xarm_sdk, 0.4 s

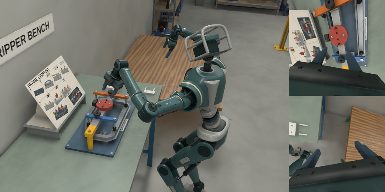R 477 -340 255, 40 -4 -92, 61 -73 30, 110. L 445 432 259, 40 5 -91, -91 12 -40, 61. Base. Camera -434 1545 1086, 43 -74 -51, -85 -52 5
right.set_servo_cartesian([476.8, -340.4, 254.6, 161.9, -15.7, 44.8])
right.set_gripper_position(850)
left.set_servo_cartesian([444.7, 431.8, 258.7, -156.6, 5.3, -95.0])
left.set_gripper_position(470)
base.move(0.0, 0.0, 0.0)

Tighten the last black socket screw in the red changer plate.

finish()
